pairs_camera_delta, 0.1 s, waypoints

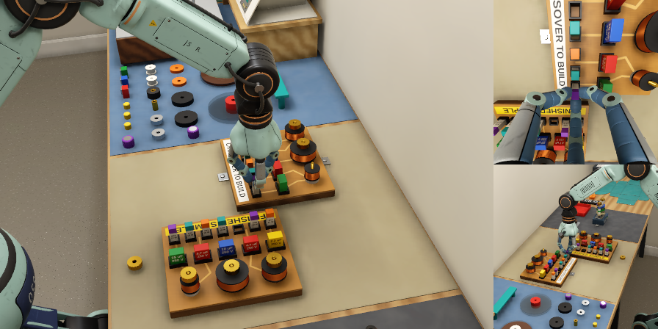R 18 27 1149, 2 71 70, 94 22 -25, 8, tips 0 -14 146, 11 6 147, -8 5 145. Base. Camera 809, -5 -78 -63

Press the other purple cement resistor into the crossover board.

position x=+0 y=+3 z=+2 rotation rx=-0.1 ry=+0.4 rz=-0.3 grip=-8 thumb thumb_x=+0 thumb_y=+12 thumb_z=-5 index index_x=-14 index_y=-12 index_z=-9 middle middle_x=+11 middle_y=-6 middle_z=-6 | base forward=+1 left=+0 turn_left=+0.0
